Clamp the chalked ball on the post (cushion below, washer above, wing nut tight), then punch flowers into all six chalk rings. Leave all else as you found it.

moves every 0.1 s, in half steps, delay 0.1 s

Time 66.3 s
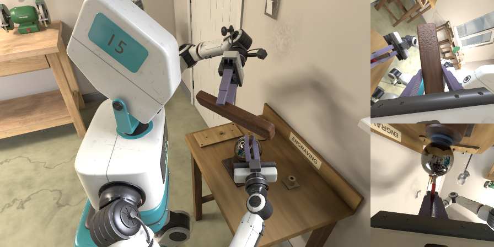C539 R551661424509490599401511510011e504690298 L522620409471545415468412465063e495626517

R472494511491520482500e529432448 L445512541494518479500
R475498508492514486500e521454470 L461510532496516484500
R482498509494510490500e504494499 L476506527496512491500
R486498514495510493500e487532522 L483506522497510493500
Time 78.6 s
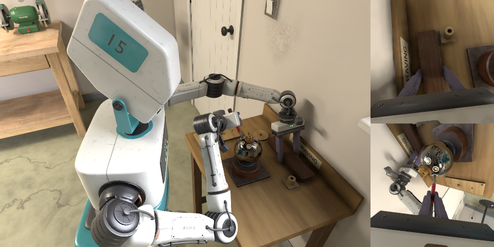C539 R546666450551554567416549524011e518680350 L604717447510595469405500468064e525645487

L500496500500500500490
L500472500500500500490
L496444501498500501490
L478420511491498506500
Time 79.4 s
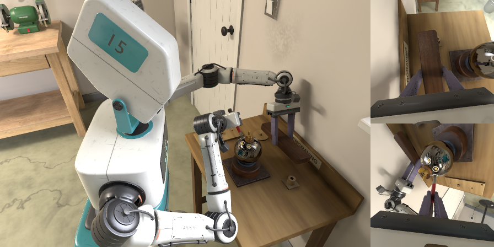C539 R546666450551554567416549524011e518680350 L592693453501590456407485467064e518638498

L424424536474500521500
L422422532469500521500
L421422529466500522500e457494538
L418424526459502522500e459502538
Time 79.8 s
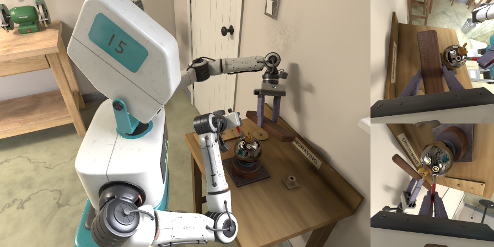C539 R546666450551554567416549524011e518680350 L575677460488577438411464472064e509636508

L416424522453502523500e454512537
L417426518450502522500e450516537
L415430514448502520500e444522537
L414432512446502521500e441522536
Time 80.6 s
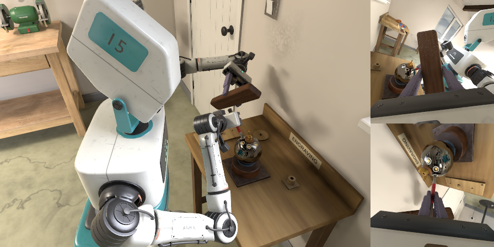C539 R546666450551554567416549524011e518680349 L536647467471508405428433516064e481643524

L399450510456502519500
L398458508462502519500
L402464506466502518500
L420470505474502515500
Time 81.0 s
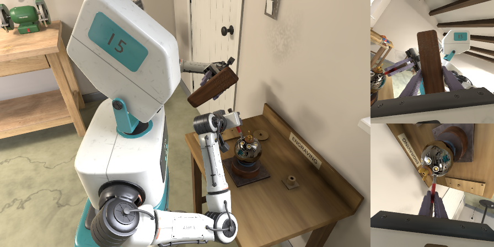C539 R546666450551554567416549524011e518680349 L514638468472475407438431537064e460638528

L443478503480502510500
L471490503489502504500
hold
L500500500
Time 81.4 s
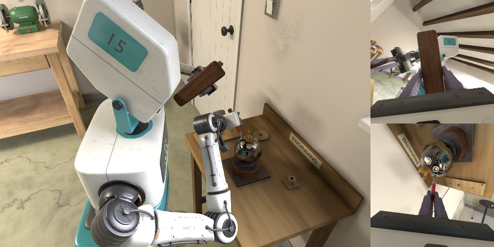C539 R546666450551554567416549525011e518680349 L506635469472466410441432544064e453635527

hold
hold
hold
L563614441519500544500
L603696402535502574500
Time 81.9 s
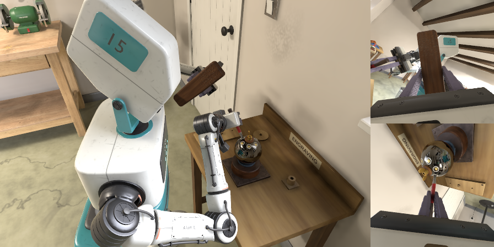C539 R546666450551554567417549525011e518680349 L511645464477469408450422539064e458637528

L524544478507502517500
L431360570478494449490e424452504
Re519478484 L422358569480496450460e423456500
Re539450468 L466448524495500481490
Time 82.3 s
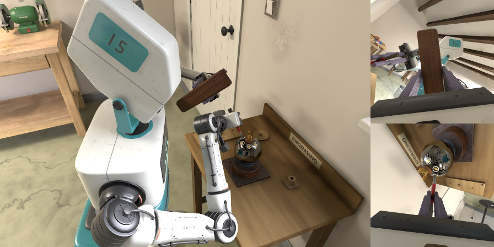C539 R546666450552554567417549525011e520679348 L506636469473466410442431543064e453636527

Re543436462 L499492503497502499490
R502502499e537434464 L502498499499500503490
Re534430467
Re531428469 L500500500500500500500
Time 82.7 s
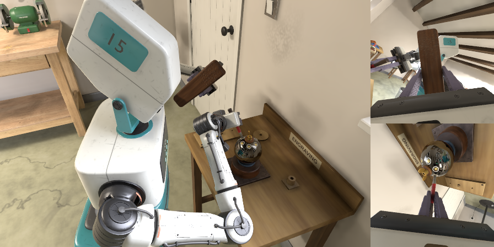C539 R546666450551554567416549525011e528664340 L506635469473466410442432544064e453635527

Re526422473
Re521416477
Re515420479
Re509416486
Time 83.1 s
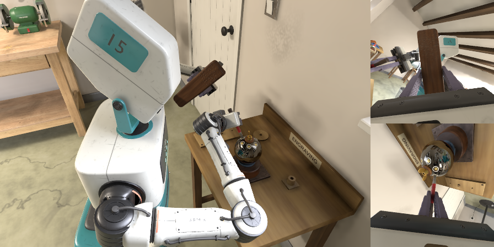C539 R546666450551554567416549525011e533647335 L506635469472466410441432544064e453635527

R501498502496502501500e504428500 L507496506498500505500
R502490510491502506500e500454517 L517494515494500511500e504500500
R507488519486502514500e496466534 L532490526488502518500e507504502
R520494522480504525500e492458546 L546486536482502526500
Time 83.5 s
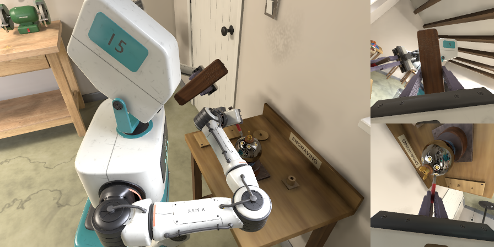C539 R547665452549561562414546523011e533636338 L509634472475460412447429547064e455637528

R530500523480504536500e490456545 L562480538483500533500
R537502518483504543500 L571476534484498536500
R539502511490506545500 L576472524487496537500
R539504502495506543500 L579468514490496540500
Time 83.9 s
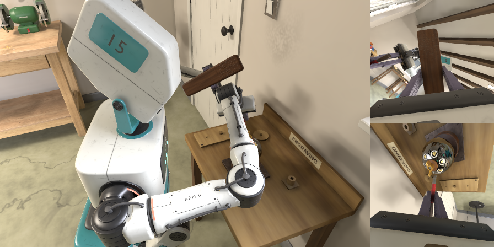C539 R555665456528581551404520521011e531630349 L525630480489445417467424555064e462640527

R531508497500504532500 L574470503495494536500
R519510493504504520500 L563474497499494530500
R507510491 L546478493500496522500
R503508492501500502500 L529484493501496513500
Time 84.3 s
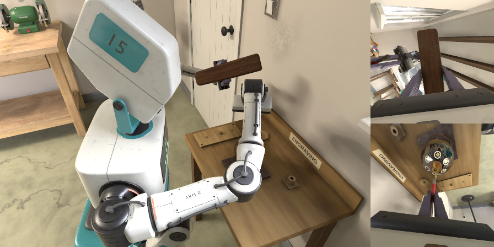C539 R559667455515584552403503524011e530633350 L539624480505443418484419556064e464641527

R500506496 L516492496500498506500
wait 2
L499498498
hold
R499502498 L495526481502504510500
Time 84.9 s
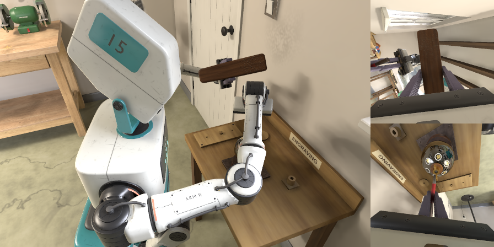C539 R560668454515584552403503523011e530633350 L541624479507443418486418556064e464641527

L480630411509526546500
L470676381513538560500
L497510493499504503500
R500500500500500500500 L529354596495472455490
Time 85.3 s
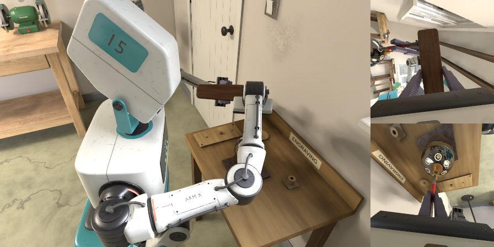C539 R560668454515584552403503524011e530633350 L537645465508447415513417553069e465643527

R505492502501502504500 L529354590498478462460
R513486506503504512500 L525436527503500497490
R524486501509506522500 L551470489504508520490
R532490489516510530500 L573468473505508528490
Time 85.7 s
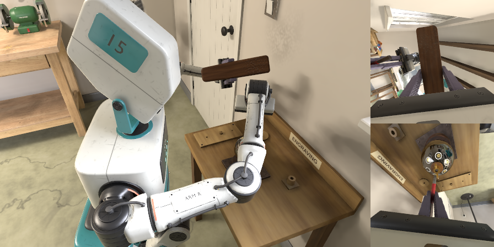C539 R561666455510584553403496525011e530633352 L545622478508446416494416554064e467642527

R536492477524512534500 L583464459510508531500e551500493
R536494471528512532500 L583466448514506531500
R530496467532512526500 L575468439518506529500
R520500469531510520500 L564472434518504525500
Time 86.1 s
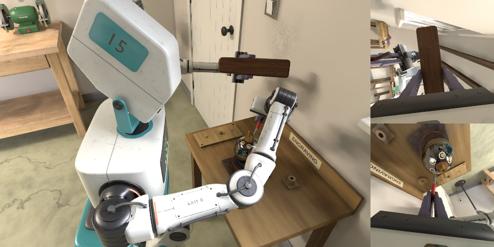C539 R569665450496574567410467530011e532642344 L562616468514457411518413545064e479642524

R508504476522506513500 L550476435518502519500
R499508486511504506500 L535482446516502513500
R495508493505502502500 L520486464509502507500
R495506498 L511492479506502504500
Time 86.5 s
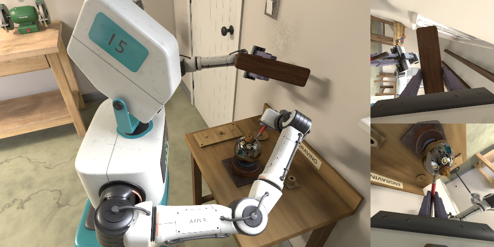C539 R571666445493563578415456529011e532650336 L572612455516472406532411532064e487640522

R497504499 L503496490
hold
hold
hold
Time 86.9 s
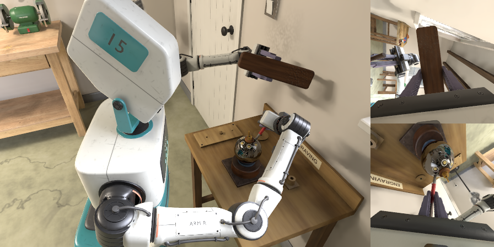C539 R570667445494562578415456528011e532651336 L573611453516474405533411531064e488639521

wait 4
L429622468516524530500
L378706447529542553500
L471544492504508511500
R498500501 L582358534487474462490e542478488
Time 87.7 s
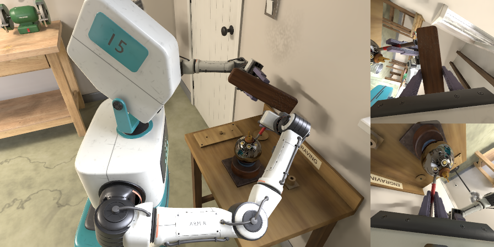C539 R571667445494563578415456529011e532650336 L559633448506483402552417518068e482642524

R505490502 L568356521493486454490e560476477
R512478504 L495456483513512463490
R513474506 L465518464524520469490
R509480505 L459526462527518470500
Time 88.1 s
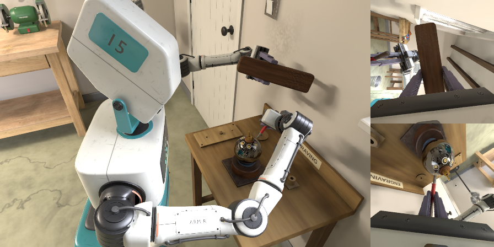C539 R572664446493563578415455528011e532647339 L568614449504481402524405519064e492639519

R505488502 L475516475516510481500
L493504492
L498500501499500498500
hold
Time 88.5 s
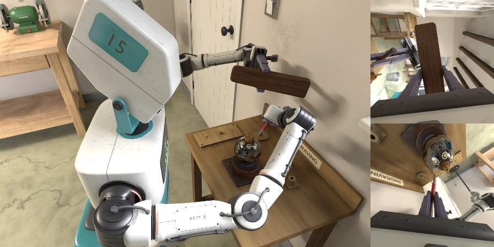C539 R573662446493563578415456528011e532646340 L564618445496492400514401508064e493638519

hold
hold
R517512483505500490500 L486494486507506491500
R537526462508498477500 L472490472515512479500
